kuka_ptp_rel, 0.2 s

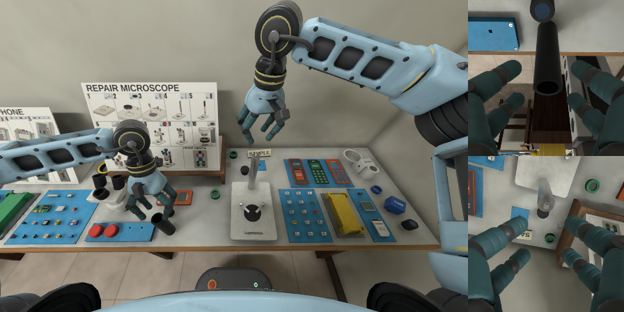R joints 108 28 -86 95 -72 99 144, 447 -64 1086, 0 4 -100, -26 96 3, 33, tips 19 -24 131, 19 25 131, -19 24 131, -19 -25 131. L joints 98 65 -103 128 -72 93 -28, 296 219 932, -38 0 -93, 1 -100 0, 45, tips 19 31 131, 19 -30 131, -19 -30 131, -19 30 131. Torso joints 674. Base. Head 0 50. Camera 131 1 1370, 64 0 -77, 0 -100 0

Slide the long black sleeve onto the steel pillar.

R: GRIP(32.6)
L: PTP_REL {A1 -1.45, A2 -0.55, A3 -0.70, A4 -0.55, A5 -1.55, A6 -1.26, A7 -0.25}
